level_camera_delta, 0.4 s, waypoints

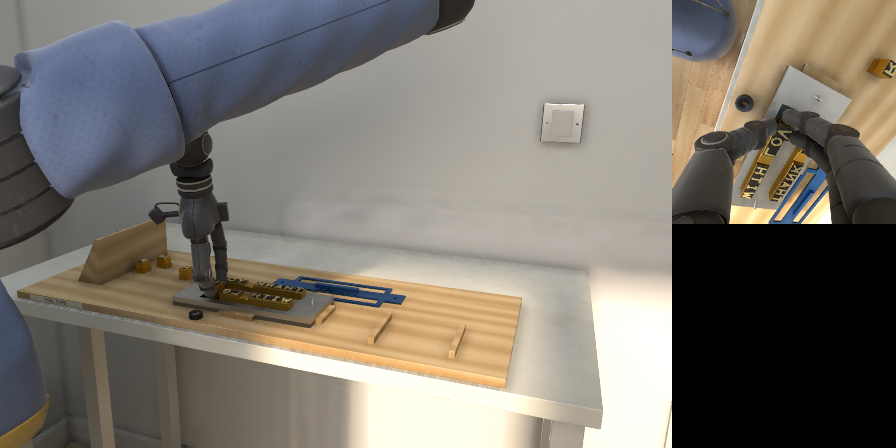R -227 383 1025, 7 98 17, -4 -17 99, 10, tips 0 -20 176, 15 7 177, -15 18 178. Base. Camera 447, 0 26 97, 100 -1 0

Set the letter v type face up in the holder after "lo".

R498504498498500501490t500503499i500501500m500496499 B500500500
